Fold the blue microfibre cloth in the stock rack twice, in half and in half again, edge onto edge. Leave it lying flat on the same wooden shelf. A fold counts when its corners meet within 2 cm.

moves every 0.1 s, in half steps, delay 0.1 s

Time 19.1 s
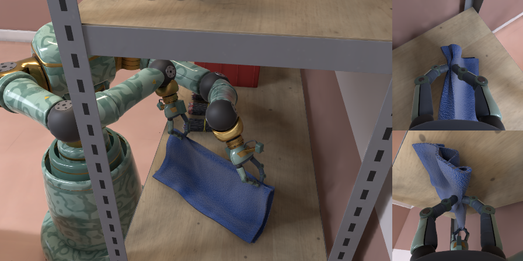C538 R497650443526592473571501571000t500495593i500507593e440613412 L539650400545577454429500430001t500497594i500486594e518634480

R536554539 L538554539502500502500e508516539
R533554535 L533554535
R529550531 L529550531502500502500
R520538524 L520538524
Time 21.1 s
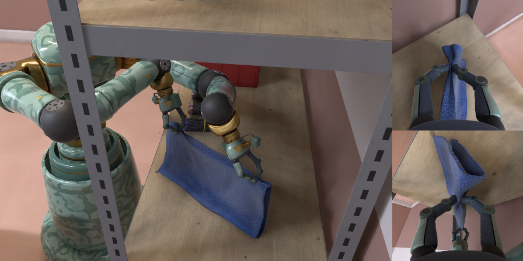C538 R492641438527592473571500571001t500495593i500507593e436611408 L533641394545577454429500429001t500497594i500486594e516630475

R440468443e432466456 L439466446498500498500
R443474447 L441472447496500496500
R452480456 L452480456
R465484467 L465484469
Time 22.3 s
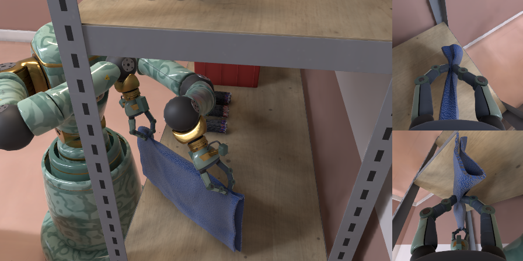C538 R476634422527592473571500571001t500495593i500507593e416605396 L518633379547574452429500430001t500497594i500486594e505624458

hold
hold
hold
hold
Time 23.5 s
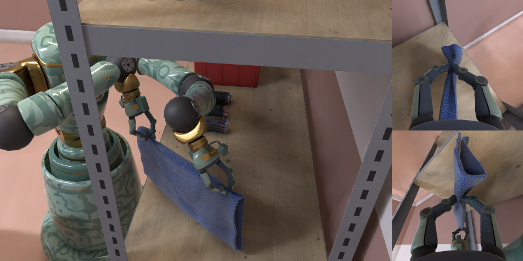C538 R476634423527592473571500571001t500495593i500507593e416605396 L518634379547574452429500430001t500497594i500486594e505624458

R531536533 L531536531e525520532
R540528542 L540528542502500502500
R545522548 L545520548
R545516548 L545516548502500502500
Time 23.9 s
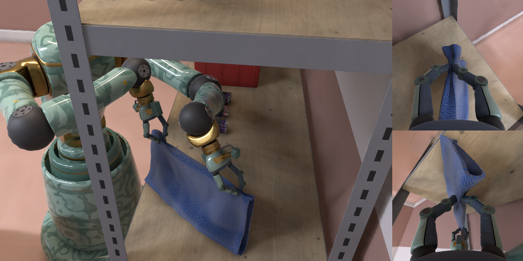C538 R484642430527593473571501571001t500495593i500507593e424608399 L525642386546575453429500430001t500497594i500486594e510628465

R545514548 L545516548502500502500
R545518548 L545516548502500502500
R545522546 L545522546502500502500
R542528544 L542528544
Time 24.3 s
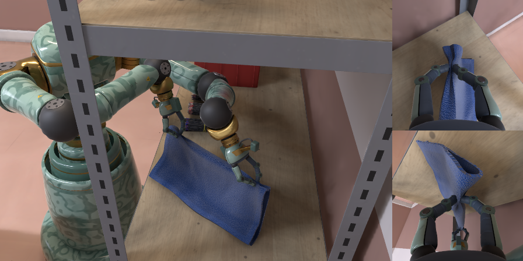C538 R494646440526592473571501571001t500495593i500507593e436610408 L536646397545577455429500429001t500497594i500486594e516632475

R538536541 L538534541502502502500e516512541
R534542537 L536540537e512512537
R531548533 L531546533e507518533
R529550531 L529550531502500500500e503520530
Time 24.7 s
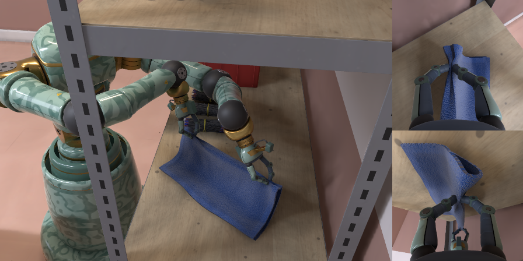C538 R504656450526593473571501571001t500495593i500507593e446616419 L545656406544578455429500430001t500497594i500486594e520636487

R527548530 L527550530502500502500e500518526
R523544526 L525544528
R518534520 L518534520
R511524515 L511524515
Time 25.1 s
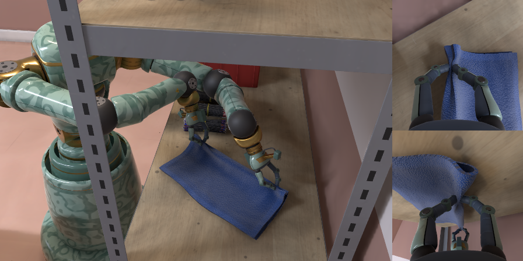C538 R510666455527592473571501571001t500495593i500507593e450621427 L551666412543579456429500430001t500497594i500486594e520639492

R505512508 L505510508
hold
hold
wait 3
R496496498 L496496500
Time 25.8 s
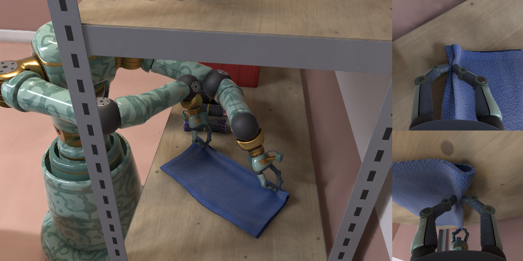C538 R510668456527592473571500571001t500495593i500507593e451622428 L552667413543579456429500430001t500497594i500486594e520640493

hold
R496498500
L498498500
hold
R498498500
R498498502502500500500t500523481i500468471 L498498502t500478478i500537470
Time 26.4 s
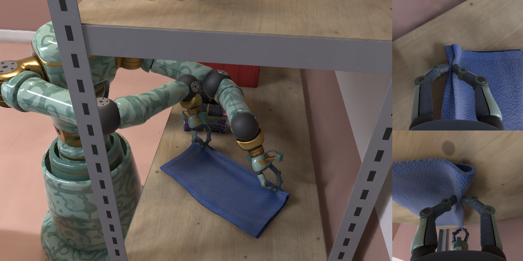C538 R510667456527592473571500571001t500495593i500507593e450622428 L552667412543579456429500430001t500497594i500486594e520640493

R500498504504500498500t500509495i500483490 L500498504t500494493i500524489
R502498504504500496500t500488502i500508502 L503498506t500516502i500500501
R502498504504500496500t500480503i500518503 L503498506t500527502i500488502
R503498506504500496500t500479502i500522503 L503498506t500527502i500484503
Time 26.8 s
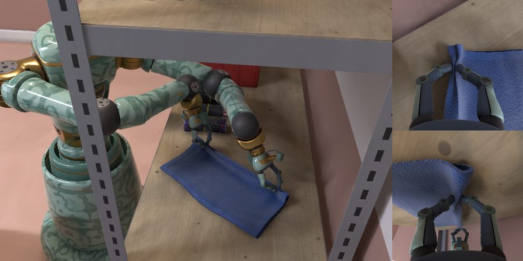C538 R511667457529593475571497571016t500485595i500512595e450622427 L553667413543579456429500430016t500512596i500486595e520640494

R503498506504500496500t500488501i500515502 L503496506t500516501i500488502
R503484506504500496500t500497500i500506500 L503482506t500504500i500496500
R502458504506498495500 L503458508
R501438492505488493500i500499500 L500438516504512500500t500498500
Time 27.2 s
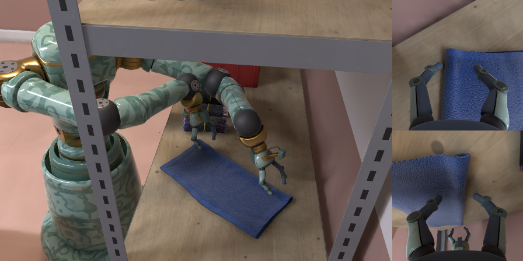C538 R512663458532592479570492571041t500474596i500526597e450621427 L554663415543579456429500430041t500527596i500475597e521638495

R497428472503468494500e480464460 L492428527506532499500
R494440456500452496500 L485438536508548501500
R491464445498446498500 L479464538512554501500
R488484439496444500500 L477482536512556499500e505482536
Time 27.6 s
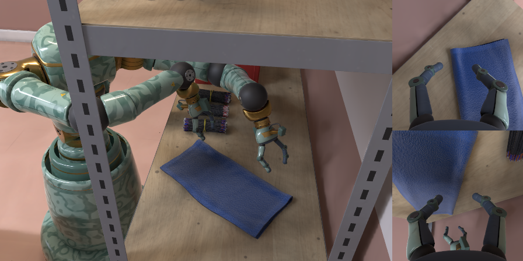C538 R512652450539592491545490589040t500474596i500525597e444616417 L551652421528582450411503455040t500525596i500475597e523633502

R486492437494442501500 L477490534512558499500e505482528
R486494439494442499500 L477492534510558499500
R486494439494442499500 L475494534510558499500
R486494439494442501500 L475494534512558499500
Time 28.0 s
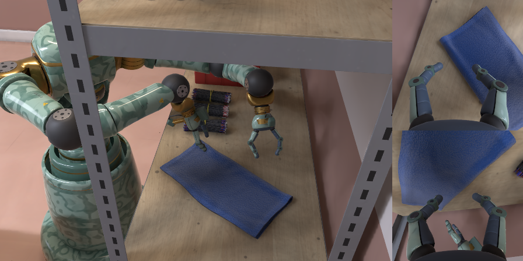C538 R509650436540591504503494600040t500474596i500525597e435617407 L546650429506586449400506498040t500525596i500475597e524630509

R488494439494442501500 L475494532512558501500
R488494439494442501500 L475492532512556501500
R486492439494442501500 L477492534512556499500
R486494441494442501500 L477494532510556499500
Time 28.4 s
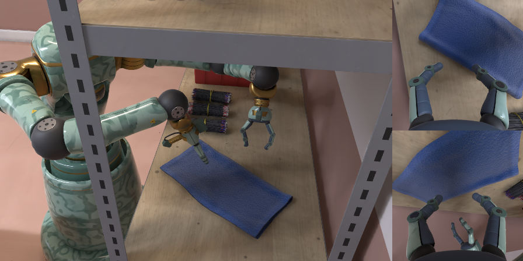C538 R508650424536592516466497594040t500474596i500525597e431618403 L541649435488590457406504535040t500525596i500475597e524629510

R489494445496446498500 L477494530510554499500
R490494453496454498500 L480494526510546499500
R491494465496466500500 L484494520506534499500
R494496478498478500500 L489496511504520500500
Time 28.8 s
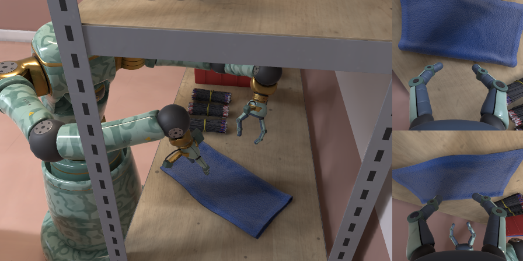C538 R505649413528592525434500575040t500474596i500525597e430619403 L537649441475592471425501567040t500525596i500475597e524628510

hold
hold
hold
hold
R504514504500500498500 L493516493498500502500
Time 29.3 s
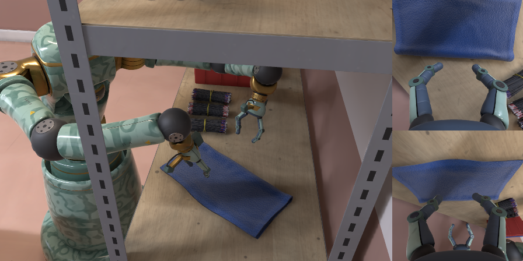C538 R505648411527593527429500571040t500474596i500525597e431619403 L536648442473593473429500571040t500525596i500475597e524628509

R513532505502500496500 L488534481
R521548508506500495500 L485550471496500502500
R523558508505502493500 L483558467494500505500
R523562510505500493500 L483560469494500505500
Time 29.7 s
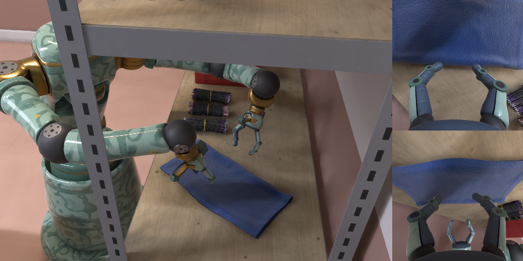C538 R510658413530591529430500571040t500474596i500525597e434624406 L534659437471591471430500571040t500525596i500475597e523633507

R519560508506500495500e520526524 L485558471496500502500
R513554507 L488552481498500502500
R506544503502500498500 L493544491498500502500
R500532502500500498500 L496532496e497508494
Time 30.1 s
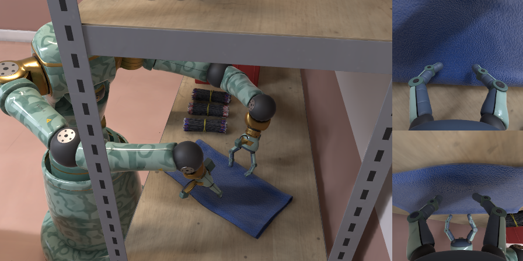C538 R513669414532589532430500571040t500474596i500525597e437629409 L532670432469590469430500571040t500525596i500475597e522637504

R498522502 L496520500
L498508502
L498506500
hold
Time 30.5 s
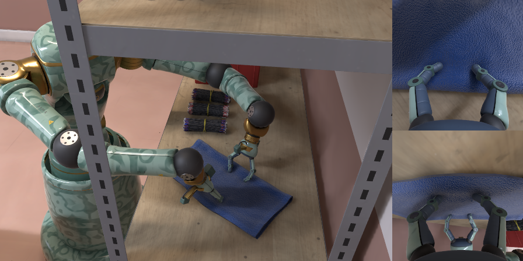C538 R514673414532589531430501571040t500474596i500525596e437631411 L532673432469590469430500571040t500525596i500475596e522638504

Li500500501
R496504500t500505501i500495501 Lt500495501i500505501
Lt500495500
Rt500505500
Rt500505499i500495500 Lt500495500i500505500
Rt500506500i500495500 Lt500495500i500505500
Rt500505500 Lt500495500
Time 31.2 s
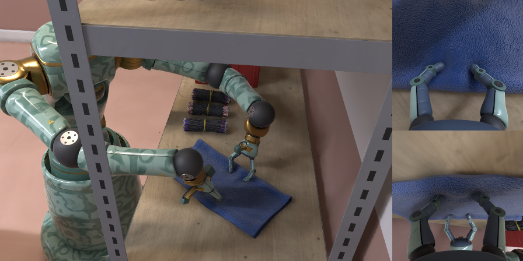C538 R514673414532589532430501571034t500478596i500523597e437631411 L532673432469590469430500571035t500522596i500477597e522638504

Rt500505500i500500501 Lt500495500i500499500
Rt500505500 Lt500495500i500499500
Rt500505500 Lt500495500
Rt500505500 Lt500495500
Rt500505500 Lt500495500
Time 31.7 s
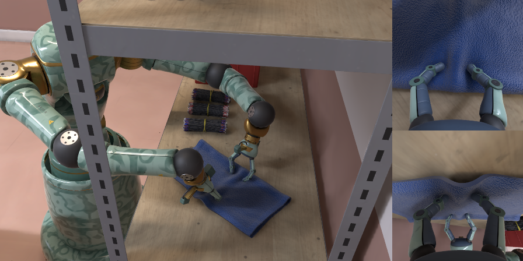C538 R514673414533589532430501571029t500483597i500523597e437631411 L532673432468590469430500571030t500518597i500477596e522638504

Rt500505500 Lt500495500
Rt500505500 Lt500495500
Rt500506500 Lt500495500
Rt500506500 Lt500495500
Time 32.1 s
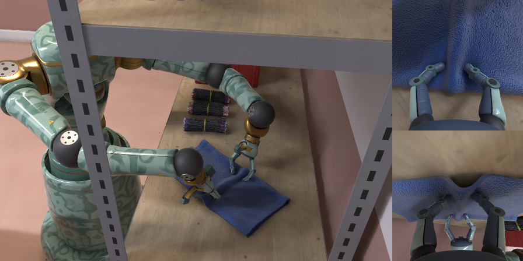C538 R514673414533589532430501571025t500488597i500523597e437631411 L532673432468590469430500571026t500514597i500477596e522638504

Rt500506500 Lt500495500
Rt500506500 Lt500495500
R496506502t500506500 Lt500495500
Rt500506500 Lt500495500
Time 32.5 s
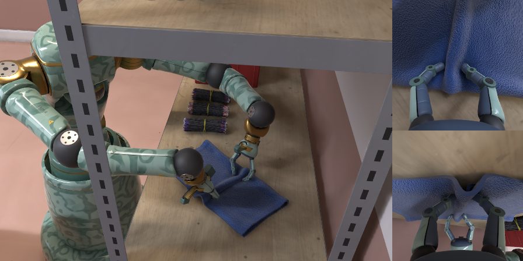C538 R514673414533589532430501571019t500493597i500523597e437631411 L532673432468590469430500571021t500509597i500477596e522638504

Rt500506499 Lt500495500
Rt500514492i500478493 Lt500495500
Rt500524479i500461477 Lt500498499i500502500
Rt500528469i500455460 Lt500485491i500524492
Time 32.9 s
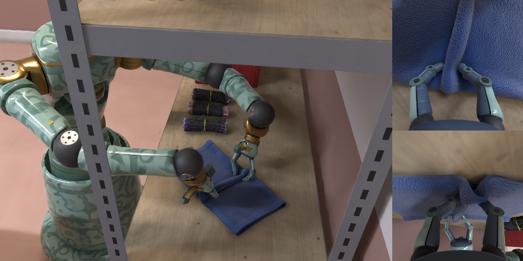C538 R514673414533589532430500571008t500501595i500519596e437631411 L532673432468590469430500571017t500505597i500477596e522638504

Rt500526472i500458463 Lt500475480i500539477
Rt500525473i500459464 Lt500472471i500542463
Ri500459465 Li500539466
Lt500474473
Lt500474474
hold
R496498498 L500496504
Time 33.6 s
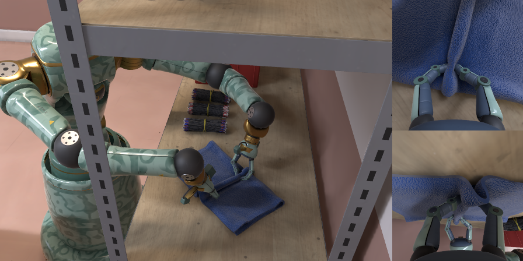C538 R514673414532589532430500571005t500502593i500518595e437631411 L531673431469590468430500571004t500500593i500485594e522638504

R500472496498500496500 L502470502498500496500
R503440494495500490500 L506440499493500493500
R505414491491500485500 L508414497489500489500
R511402489488500483500 L510400497485500485500
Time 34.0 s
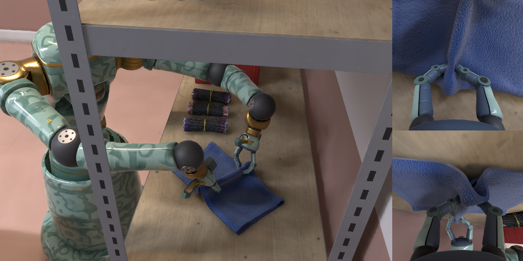C538 R515665413536588530430505571004t500502594i500517595e437629410 L533665431471589466430505571003t500500594i500486594e522636505

R515400487486498479500 L516398495478500482500
R519402486486498475500e500452496 L519400492476500480500
R520406482483498471500 L519408492476500480500
R520414482483498471500 L518420494476500480500
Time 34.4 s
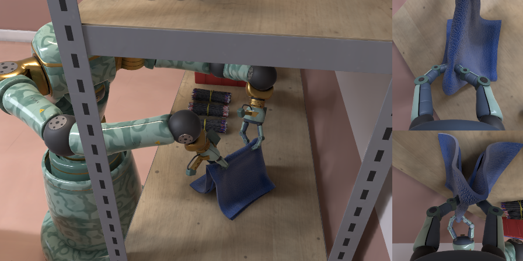C538 R520645410550584521431524569004t500502594i500517594e436619407 L537644429483586452432525569003t500499593i500486594e524630506

R517430486486498477500 L514440495482500484500
R511450489488500483500 L508460497487500489500
R505472493493500491500 L504480498i500538465
Ri500460466 L500492500
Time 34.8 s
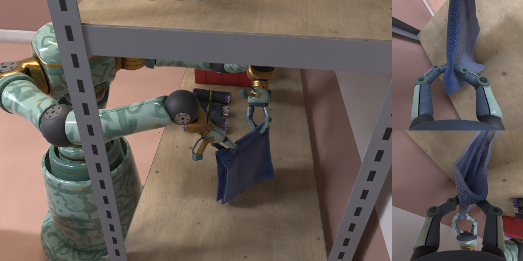C538 R524632407562577514436540565004t500502594i500517594e436613408 L539633428491581441435540565003t500499593i500485595e524626506

R496496500
hold
hold
hold
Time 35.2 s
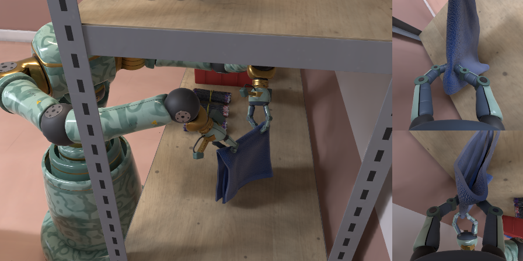C538 R525631407562577514436541565004t500502594i500517594e436613408 L540633427491581441435540565003t500499593i500485595e525626506

hold
hold
hold
hold
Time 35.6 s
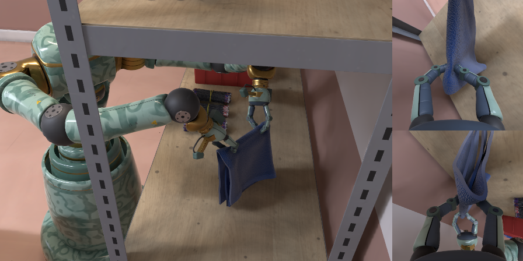C538 R525631407562577514436541565004t500502594i500517594e436613408 L540633427491581441435540565003t500499593i500485595e525626506

hold
R496498500500500498500
hold
hold
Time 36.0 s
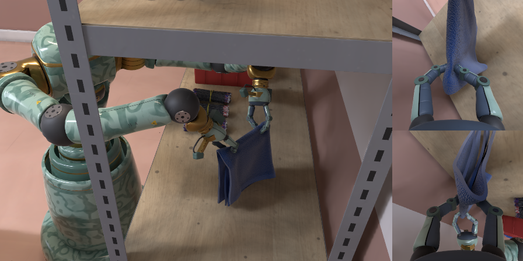C538 R525631407563577514436541565004t500502594i500517594e436613408 L540633427491581441435540565003t500499593i500485595e525626506

hold
hold
hold
hold
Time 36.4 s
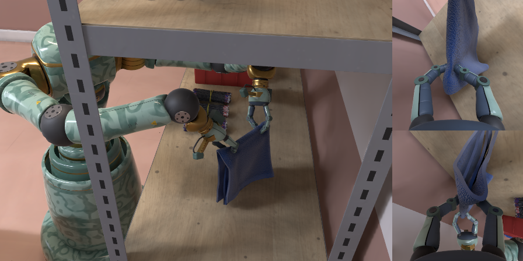C538 R525631407563577514436541565004t500502594i500517594e436613408 L540633427491581441435540565003t500499593i500485595e525626506

hold
hold
hold
R489520507500500502500 L491516509502500500500
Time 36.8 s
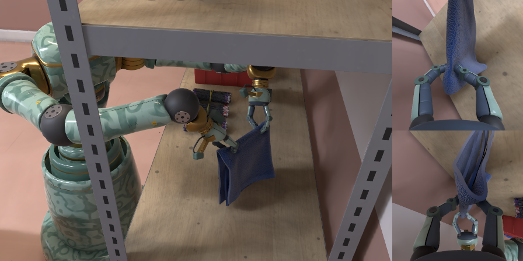C538 R525631407563577514436541565004t500502594i500517594e436613408 L540633427491581441435540565003t500499593i500485595e525626506

R479542516503500506500 L482534518506500499500
R467546529507500509500 L469536529512500503500e497504532
R456540542509500511500 L458532542516498504500
R448528549509500515500 L449526551520498504500
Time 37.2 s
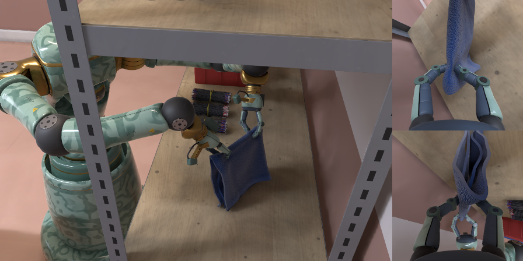C538 R520639412559579516434535566004t500502594i500517594e433617405 L535640432490584447435535567003t500499593i500485595e524627511

R445520553510502517500e476504482 L445518553523498506500
R443520554510502517500 L445518555523498506500
R445524551510500517500 L445522553521498506500
R448532549510500517500 L449532551521498506500
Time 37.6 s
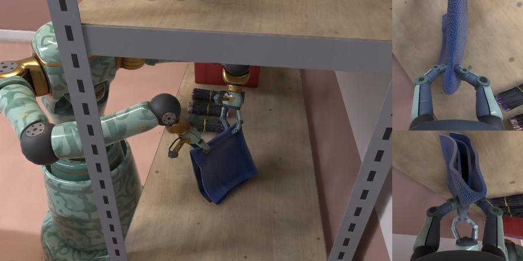C538 R508645423549585522431522569004t500502594i500517595e427619400 L523645444488591461433522571003t500499593i500485594e523626519

R452540547509502515500 L452540549520498504500
R456548542509502513500 L456548544518498504500
R457554538509500513500t500525474i500459465 L460552540516498504500
R463550534507500511500 L463552536514498503500
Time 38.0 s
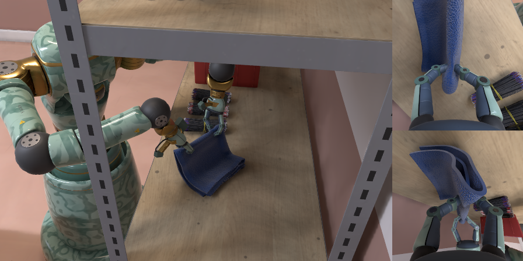C538 R499655433539588527430510571004t500502593i500517595e424624399 L514655454485595474431509572003t500499594i500486594e521625527

R467546531507500511500 L467546531512498503500
R474536525505500508500 L474536527510498503500
R481524516503500506500e498508500 L484524518508498501500
R489510507 L491512509t500474473
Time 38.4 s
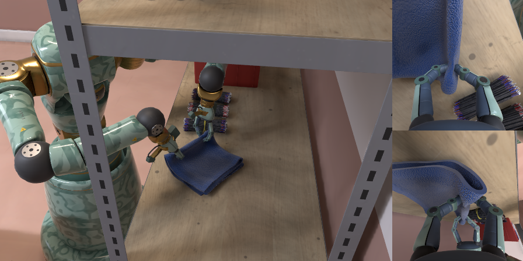C538 R492665440533589531429501571004t500503593i500518595e422630398 L507664460483597482430501571003t500499594i500486594e520626531

L496502504
Ri500459464
hold
Rt500524475i500459465 Lt500474474i500538466
R496498500t500515486i500465478 L498498502t500483485i500532479
R494498503t500495499i500485496 L496498504t500503499i500511497
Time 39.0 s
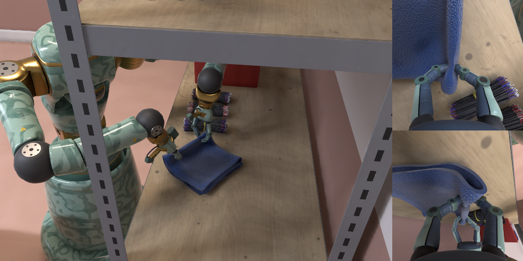C538 R492665440532589531429500571004t500503593i500518595e421629398 L506665461483597483430500571003t500499594i500486594e520626531

R494498503t500475503i500505501 L496498504t500523503i500492502
R494498503t500473502i500510501 L496498504t500526502i500487502
R494498505t500476501i500513502 L494498505500500500500t500523500i500485502
R495494507t500490500i500507501 L492494505t500509500i500492501
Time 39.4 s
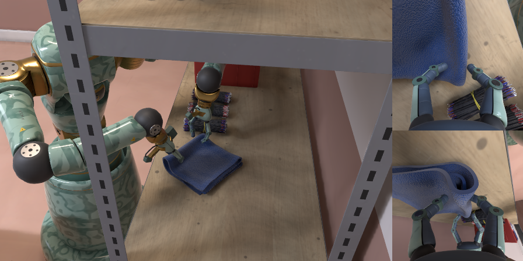C538 R491665441532589531430500571033t500478596i500522596e421630398 L506665462483597483430500571033t500523597i500479597e519625532

R492472505t500499500i500502500 L493472507t500501500i500498500
R492446501t500503501i500499500 L497444508t500497501i500501500
R490430483498500502500 L511420509t500498500
R490424461496500504500 L525408510498500502500
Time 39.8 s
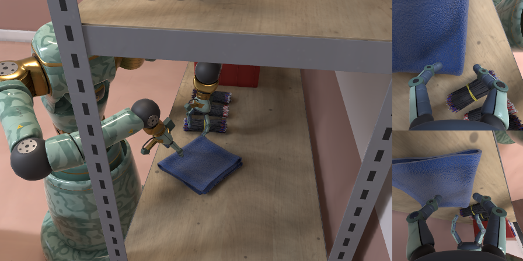C538 R489658441532590531429500571041t500473597i500526597e421627397 L505657463483597483430500571042t500526597i500474597e519623533

R496436432494500505500t500501500 L537422509
R500456410495500507500 L543444506496500502500
R499468402493500507500 L532464503
R499474408493500507500 L520478504
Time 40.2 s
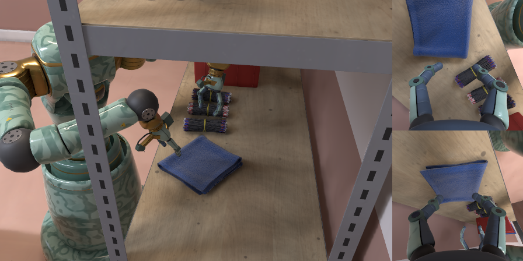C538 R489646425528592528430500571040t500475597i500525597e418619395 L514642465481596481430500571041t500526596i500475597e519620533

R499480430494500505500e500480500 L512486503500500500500
R499488452496500504500 L508492501
R498492476
hold
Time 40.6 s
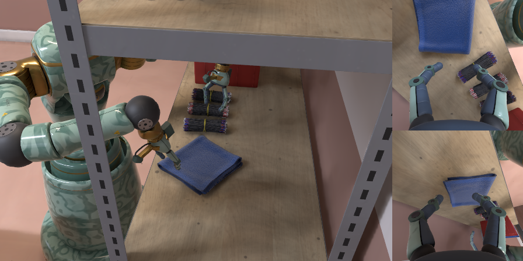C538 R489642411524594524430500571039t500475597i500525597e417615395 L517640465481596481430500571041t500526596i500475597e520620533

R498498500 L498498500
hold
hold
hold
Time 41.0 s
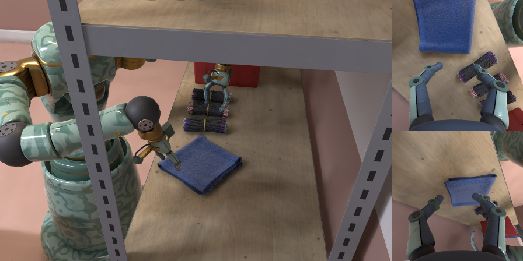C538 R489642410524594524430500571039t500475597i500525597e417615395 L517640465481596481430500571041t500526596i500475597e520620533

hold
hold
hold
hold
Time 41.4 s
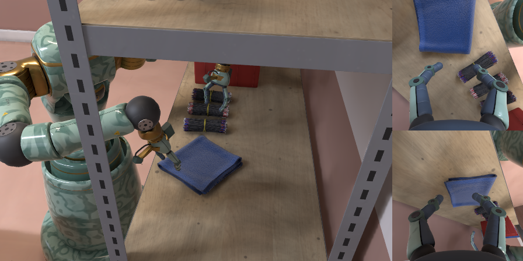C538 R489642411524594524430500571039t500475597i500525597e417615395 L517640465481596481430500571041t500526596i500475597e520620533

done
